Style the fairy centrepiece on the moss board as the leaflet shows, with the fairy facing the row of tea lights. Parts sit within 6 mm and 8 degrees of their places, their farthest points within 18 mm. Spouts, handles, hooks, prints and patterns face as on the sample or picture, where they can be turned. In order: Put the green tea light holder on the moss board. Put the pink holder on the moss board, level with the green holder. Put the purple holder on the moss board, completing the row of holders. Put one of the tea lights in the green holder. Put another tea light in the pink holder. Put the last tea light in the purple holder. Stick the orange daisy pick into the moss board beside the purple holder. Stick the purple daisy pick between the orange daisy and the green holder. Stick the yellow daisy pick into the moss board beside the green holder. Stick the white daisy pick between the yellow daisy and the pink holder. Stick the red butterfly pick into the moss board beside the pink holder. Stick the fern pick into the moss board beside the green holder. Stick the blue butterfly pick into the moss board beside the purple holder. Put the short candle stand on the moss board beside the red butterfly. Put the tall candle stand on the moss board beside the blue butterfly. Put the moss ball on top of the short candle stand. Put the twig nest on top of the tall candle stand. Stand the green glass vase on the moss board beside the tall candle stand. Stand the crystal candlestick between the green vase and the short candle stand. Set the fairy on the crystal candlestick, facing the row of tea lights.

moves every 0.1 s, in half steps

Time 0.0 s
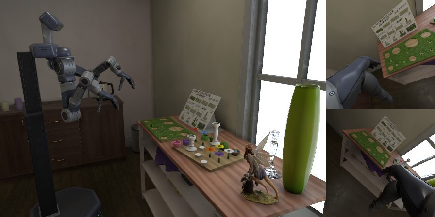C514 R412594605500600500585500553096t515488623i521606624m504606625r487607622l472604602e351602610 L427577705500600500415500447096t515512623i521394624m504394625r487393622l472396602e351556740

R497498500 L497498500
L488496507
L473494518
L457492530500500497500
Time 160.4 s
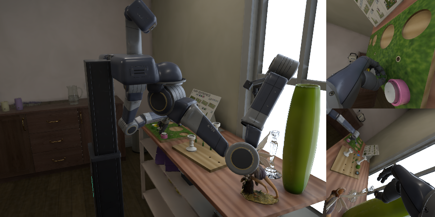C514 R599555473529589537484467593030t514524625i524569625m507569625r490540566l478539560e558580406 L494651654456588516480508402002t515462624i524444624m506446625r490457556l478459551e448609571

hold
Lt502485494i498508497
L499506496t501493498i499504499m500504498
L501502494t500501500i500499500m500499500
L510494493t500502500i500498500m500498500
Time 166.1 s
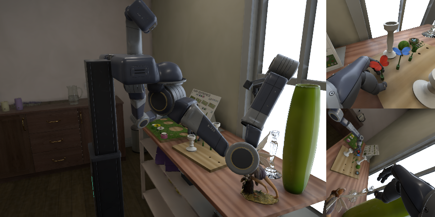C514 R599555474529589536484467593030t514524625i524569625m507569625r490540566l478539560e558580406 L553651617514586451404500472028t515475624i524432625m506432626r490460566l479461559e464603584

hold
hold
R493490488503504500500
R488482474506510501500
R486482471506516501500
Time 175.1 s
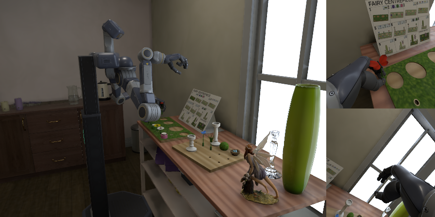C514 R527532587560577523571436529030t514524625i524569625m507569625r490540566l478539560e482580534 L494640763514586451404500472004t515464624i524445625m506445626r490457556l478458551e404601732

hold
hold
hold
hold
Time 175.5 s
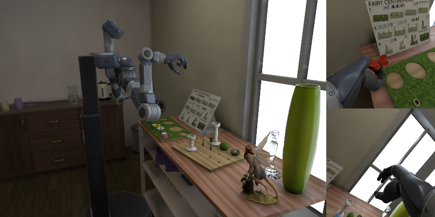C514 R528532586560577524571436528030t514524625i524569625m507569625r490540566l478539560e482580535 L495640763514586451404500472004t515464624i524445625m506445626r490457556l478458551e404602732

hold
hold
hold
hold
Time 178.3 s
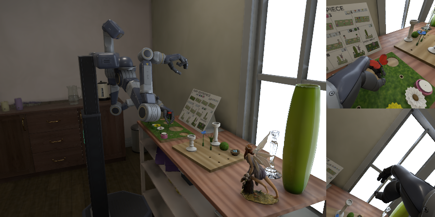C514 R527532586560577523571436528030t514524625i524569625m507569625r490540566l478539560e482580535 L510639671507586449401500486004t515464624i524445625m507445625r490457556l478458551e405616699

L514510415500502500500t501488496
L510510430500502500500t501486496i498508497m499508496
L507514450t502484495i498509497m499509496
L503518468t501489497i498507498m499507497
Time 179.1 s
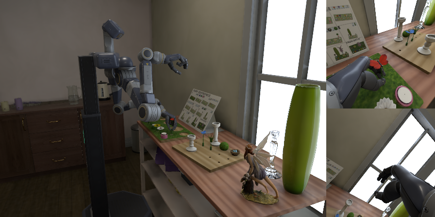C514 R527532586560577523571436528030t514524625i524569625m507569625r490540566l478539560e482580535 L513644653506586449401499488003t515464624i523445626m506445625r490457556l478458551e411616702

hold
L497500502
hold
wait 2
L496504501502500496500
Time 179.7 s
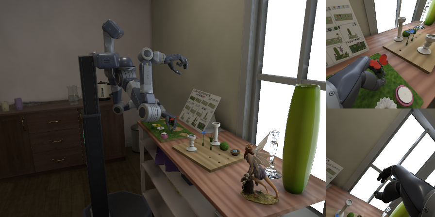C514 R527532586560577524571436528030t514524625i524569625m507569625r490540566l478539560e482580535 L513644653506586449401499488003t515464624i523445626m506445625r490457556l478458551e411616702

L494506502501498492500
L494506502501496492500
L496504501
L497504500
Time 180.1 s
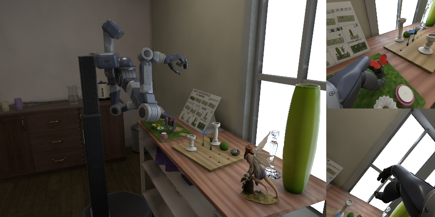C514 R527532586560577524571436528030t514524625i524569625m507569625r490540566l478539560e482580535 L513646653511586450401504486003t515464624i523445626m506445625r490457556l478458551e407617696

L498506501
L497506502
L497504502
L497502500
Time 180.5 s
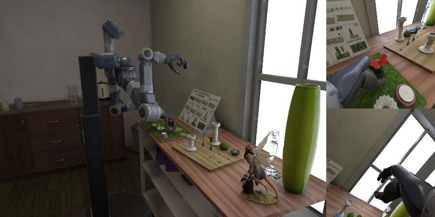C514 R528532586560577524571436528030t514524625i524569625m507569625r490540566l478539560e482580535 L513647653511586450401504486003t515464624i523445626m506445625r490457556l478458551e406617696

L497502500
L498502501
L498504501
L497506502
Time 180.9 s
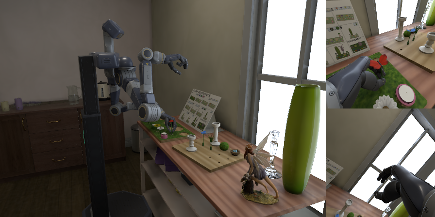C514 R527532586560577524571436528030t514524625i524569625m507569625r490540566l478539560e482580535 L513648653511586450401504486004t515464624i523445626m506445625r490457556l478458551e407617696

L496506501t501489496i499507497
L497506500
L498508501
L497510502t501487496m500508496
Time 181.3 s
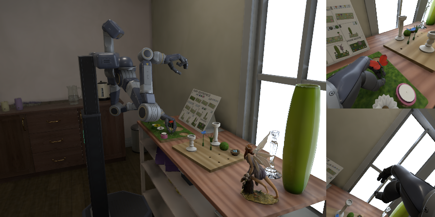C514 R527532586560577524571436528030t514524625i524569625m507569625r490540566l478539560e482580535 L513649653511586450401504486003t514464624i524446625m506445625r490457556l478458551e406617695

L496512501t502485495i498508497m500509496
L496512501t502483494m500510495
L498510501e499500506
Li498509496m499509495e500500507
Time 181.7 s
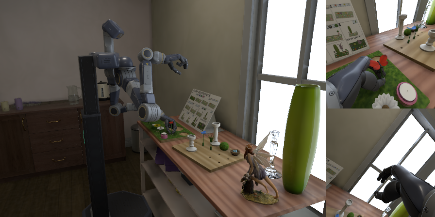C514 R527532586560577524571436528030t514524625i524569625m507569625r490540566l478539560e482580535 L513651653511586450401505486003t515464624i524446625m507445625r490457556l478458551e406617695

L497498500500500500500
hold
hold
hold
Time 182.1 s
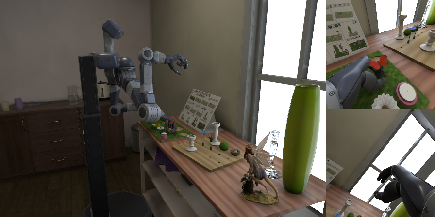C514 R528532586560577524571436528030t514524625i524569625m507569625r490540566l478539560e482580535 L513651653511586450401504486003t514464624i524446625m506445625r490457556l478458551e406617695

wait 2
Rt501501500m500499500 Lt502489497i498505498m500507497
Lt500497499i500501499m500502499
Lt500501500i500499500m500499500
Rt500501500 Lt500502500i500498500m500497500
Lt500503500i500497500m500496500
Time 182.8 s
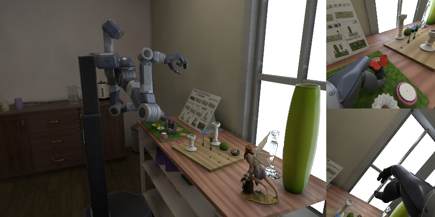C514 R527532586560577523571436528029t515525625i524569625m506568625r490540566l478539560e482580535 L513651653511586450401504486006t514465624i525444625m506443625r490457556l478458551e406617695

Lt500505500i500493500m500493500r500500501l500500501
Lt501510500i500488500m500489500r500500503l501501504
Lt501507500m500491500r500501504l501503504
Lr500502507l500501504
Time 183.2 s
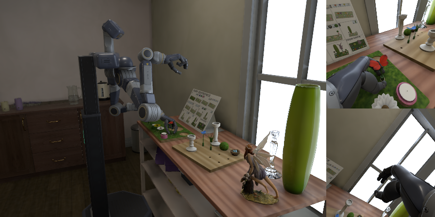C514 R528532586560577524571436528028t515526625i524569625m506568625r490540566l478539560e482580535 L513651653511586450401505486025t515473624i524434625m506433625r490458559l478460554e406617695

Li499498500l500500502
R498504501 L496496505r500500504l500500502
R504518499 L495488514r500500502
R514536495501500502500 L495476524r500500502l500500502
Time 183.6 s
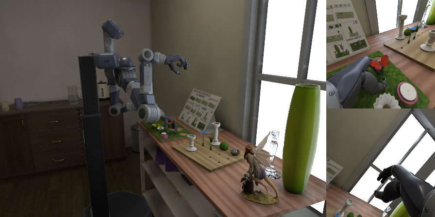C514 R528534586560577524571436528028t515526625i524569625m506568625r490540566l478539560e481583536 L513650654511586450401505486028t515474624i524432625m506431625r490459564l478461556e405617694

R522554493501500504500 L494464535
R528570491502500509500 L494452549l501500502
R536582488504498515500 L498440567502500499500
R540590487504498519500 L501434582506498498500
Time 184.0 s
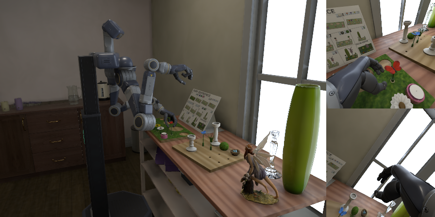C514 R535549583554580525576441528028t515526625i524569625m506568625r490540566l478539560e474597546 L512640665511586451401505486028t515474624i523432625m506431625r490459566l479461558e405617695

R543592488506500521500 L509436588510496497500l500500501
R543594488506500521500 L513440590515496496500
R542594486506498521500e470528533 L516442591516494495500
R541594484506498521500 L516444591515494494500
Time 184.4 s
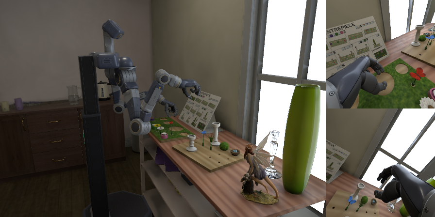C514 R545571581540587530584452526028t515526625i524569625m507568625r490540566l478539560e467606556 L515626685515590460402509483028t515474624i523432625m506431625r490459566l479461559e410614708

R542592483506500521500 L513442590517494492500
R544592485506500521500 L507440590518492494500e517474560
R542594486506498521500 L496438588518492494500e509474556
R542594486506498521500 L482436583518494494500
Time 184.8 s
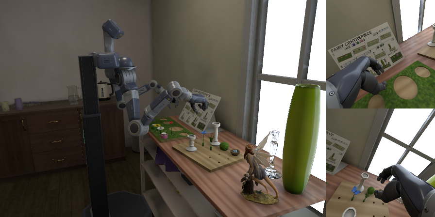C514 R554592577524591535591466525028t515526625i524569625m507568625r490540566l478539560e465609559 L517613705522594474404517479028t515474624i523432625m506431625r490459566l479461559e413609721

R544594485506500521500 L466436578518494494500
R544594485504500522500 L451434572518494494500
R544594485506498521500 L437436562518492494500
R542594486506498521500e526484485 L427438552516492495500
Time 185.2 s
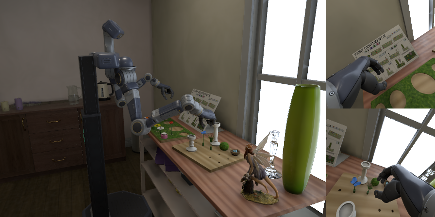C514 R564614574508592539595481526028t515526625i524569625m507568625r490540566l478539560e469608559 L508599722527595488406524477028t515474624i523432625m506431625r490459566l479461559e409606725

R540594490506500521500 L418442544516494495500
R538592494503500518500 L412444536518494494500e455496504
R530582503503500510500 L410444533516494495500e454494502
R518566511502500506500 L411448532515494496500e460492503
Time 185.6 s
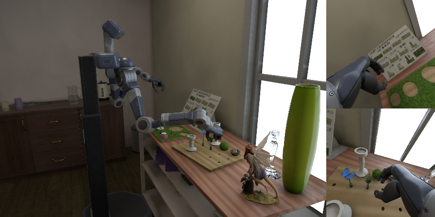C514 R572634573495591542596493526028t515526625i524569625m507568625r490540566l478539560e475604558 L490586731532595502408532476028t515474624i523432625m506431625r490459566l479461559e399606726

R509548516 L420456527510496497500
R504532515498502501500 L434464522506498498500
R498518511 L450472517
R499508508 L466480511501500502500
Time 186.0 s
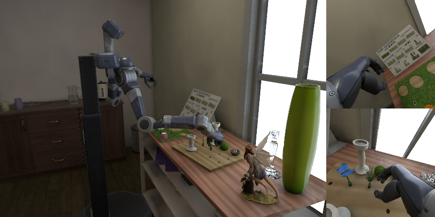C514 R573643576493590542597495526028t515526625i524569625m506568625r490540566l478539560e476605560 L475578736534594509409535476028t515474624i523432625m506431625r490459566l479461559e393604726

L484490505
R498498501
R497498500
hold
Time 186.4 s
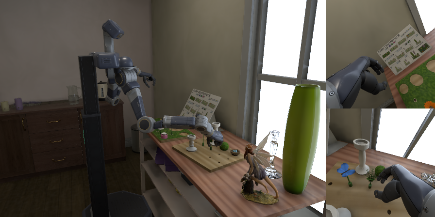C514 R573643577494590542597495526028t515526625i524569625m507568625r490540566l478539560e476605560 L473577737533594509409534476028t515474624i523432625m506431625r490459566l479461559e392603728

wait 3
R500498500
hold
hold
R498498501
hold
hold
